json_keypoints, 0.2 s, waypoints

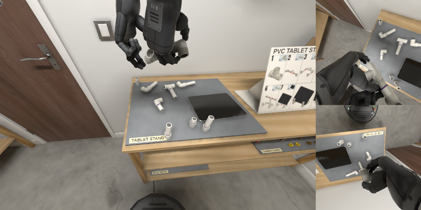R 480 -58 318, 72 -49 -48, -27 44 -86, 36, tips 15 21 124, 24 72 126, 6 71 125, -10 43 56, -22 41 50. L 499 24 285, -22 -59 -78, -34 -70 63, 79, tips 17 3 124, 23 -92 125, 6 -92 125, -10 -40 66, -22 -39 60. Base. Head 0 35. Camera 169 0 409, 71 0 -71, 0 -100 0
{"right": {"points": [393.1, 1.2, 375.4, 487.6, -70.1, 341.3, 472.6, -45.5, 293.8], "thumb": [14.8, 20.7, 124.3], "index": [23.6, 71.9, 125.6], "middle": [5.9, 70.8, 124.9], "ring": [-10.3, 43.1, 55.6], "little": [-21.6, 41.4, 49.7]}, "left": {"points": [525.1, 94.4, 378.3, 481.8, -11.0, 315.9, 515.4, 59.0, 253.7], "thumb": [17.2, 2.5, 124.2], "index": [23.3, -91.8, 125.3], "middle": [6.2, -92.1, 124.7], "ring": [-9.9, -40.2, 65.8], "little": [-21.5, -38.8, 59.8]}, "base": [0.0, 0.0, 0.000], "head": [0.000, 0.610]}

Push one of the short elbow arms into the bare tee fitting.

{"right": {"points": [395.6, 1.9, 373.9, 487.2, -67.3, 333.5, 476.4, -49.5, 298.8], "thumb": [18.4, 52.4, 114.3], "index": [23.2, 56.7, 121.4], "middle": [4.8, 55.8, 119.4], "ring": [-10.5, 43.3, 55.5], "little": [-21.2, 40.8, 51.0]}, "left": {"points": [523.3, 93.6, 380.0, 478.8, -13.7, 319.4, 515.2, 59.9, 253.6], "thumb": [11.9, 8.6, 122.4], "index": [23.6, -91.7, 124.9], "middle": [6.3, -91.8, 124.7], "ring": [-9.9, -40.2, 66.0], "little": [-21.3, -38.8, 59.8]}, "head": [-0.002, 0.611]}
